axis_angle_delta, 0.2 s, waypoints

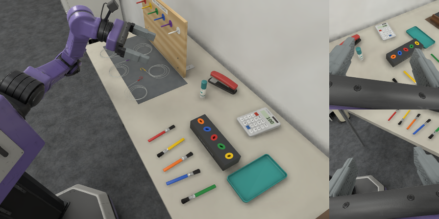R 432 -101 257, -6 87 -48, 100 4 -5, 94. L 413 471 347, 90 17 -40, 12 -98 -14, 94. Camera 657 -79 752, -22 60 -77, 96 29 -5

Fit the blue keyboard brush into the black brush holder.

right position: 0.0 0.0 0.1
left position: 1.5 -1.6 -1.0; rotation: -0.11 0.84 0.53 6.0; gripper: 4.6
